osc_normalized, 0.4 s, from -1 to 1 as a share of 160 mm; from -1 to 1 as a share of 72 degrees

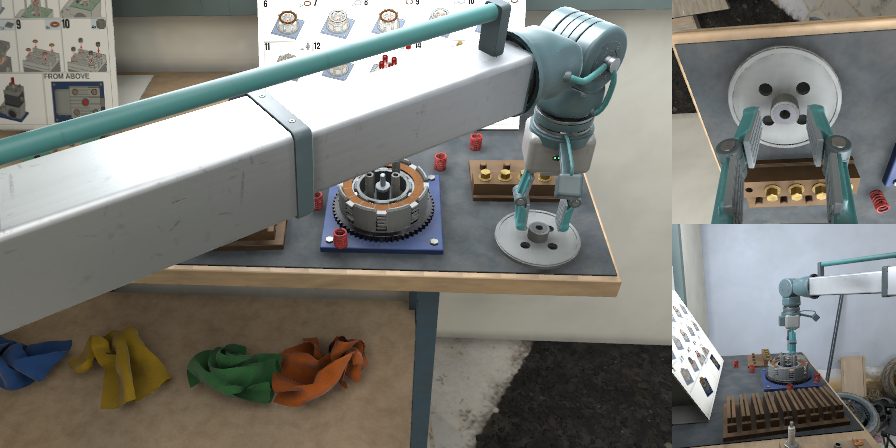R 614 -709 41, 0 0 -100, 2 100 0, 38. Base. Camera -12 -528 581, 74 10 -66, 9 -99 -5

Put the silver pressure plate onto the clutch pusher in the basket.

[-0.002, 0.003, -0.049, 0.000, 0.000, 0.000, 0.20, 0.000, 0.000, 0.000]
